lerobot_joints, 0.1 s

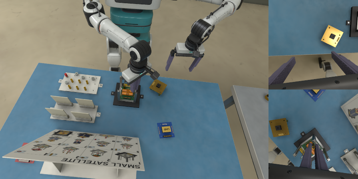R joints 91 -8 -81 34 -97 96 3, 587 9 986, -1 0 -100, 63 -78 0, 11. L joints 109 54 -108 105 100 -85 49, 449 269 989, 0 0 -100, 0 -100 0, 128. Torso joints 388. Base. Camera 959 -50 1603, -51 8 -86, 2 100 8
{"right_j1.pos": 90.7, "right_j2.pos": -8.5, "right_j3.pos": -81.3, "right_j4.pos": 33.9, "right_j5.pos": -96.7, "right_j6.pos": 95.8, "right_j7.pos": 3.2, "right_grip.pos": 8, "left_j1.pos": 108.9, "left_j2.pos": 54.4, "left_j3.pos": -107.8, "left_j4.pos": 105.5, "left_j5.pos": 99.9, "left_j6.pos": -85.0, "left_j7.pos": 49.0, "left_grip.pos": 100, "t1.pos": 387.9, "forward.pos": 0.0, "left.pos": 0.0, "turn_left.pos": 0.0}

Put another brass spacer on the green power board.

{"right_j1.pos": 87.7, "right_j2.pos": -7.9, "right_j3.pos": -82.5, "right_j4.pos": 35.0, "right_j5.pos": -97.6, "right_j6.pos": 92.9, "right_j7.pos": 3.7, "right_grip.pos": 0, "left_j1.pos": 108.9, "left_j2.pos": 54.4, "left_j3.pos": -107.8, "left_j4.pos": 105.5, "left_j5.pos": 99.9, "left_j6.pos": -85.0, "left_j7.pos": 49.0, "left_grip.pos": 100, "t1.pos": 387.9, "forward.pos": 0.0, "left.pos": -0.2, "turn_left.pos": 0.0}
